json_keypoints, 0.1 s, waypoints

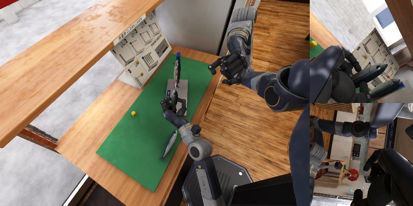R 296 -145 320, 46 75 -47, -77 60 21, 26, tips 16 19 106, 16 75 108, 7 43 74, -10 41 66, -21 39 60. L 433 -120 163, 37 -93 7, -93 -37 0, 13, tips 17 -26 107, 18 -65 108, 6 -45 63, -10 -42 56, -22 -42 51. Base. Camera 262 223 695, 36 -43 -83, -85 -51 -10
{"right": {"points": [240.4, -235.6, 377.0, 313.4, -159.2, 315.5, 278.2, -131.7, 325.0], "thumb": [16.2, 18.8, 106.4], "index": [16.2, 75.5, 107.8], "middle": [6.6, 43.4, 73.7], "ring": [-9.9, 40.6, 65.9], "little": [-21.4, 39.1, 59.8]}, "left": {"points": [388.6, -8.3, 154.7, 417.4, -125.7, 162.9, 448.5, -113.3, 162.9], "thumb": [17.2, -26.5, 107.1], "index": [17.6, -65.2, 108.1], "middle": [6.5, -44.7, 62.9], "ring": [-10.2, -42.4, 55.8], "little": [-22.0, -42.1, 50.6]}, "base": [0.0, 0.0, 0.000]}

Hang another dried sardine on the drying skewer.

{"right": {"points": [241.1, -235.0, 377.9, 313.6, -159.3, 315.0, 278.1, -131.5, 324.5], "thumb": [16.1, 18.9, 106.4], "index": [16.0, 75.4, 107.8], "middle": [6.6, 43.5, 73.8], "ring": [-9.9, 40.6, 65.7], "little": [-21.2, 39.1, 59.8]}, "left": {"points": [392.9, -22.4, 152.2, 427.9, -137.3, 160.6, 446.5, -129.9, 160.6], "thumb": [17.7, -30.2, 104.8], "index": [18.5, -59.2, 105.1], "middle": [6.4, -44.2, 63.8], "ring": [-10.0, -41.8, 56.1], "little": [-21.5, -41.7, 50.7]}, "base": [-0.2, -0.1, 0.000]}
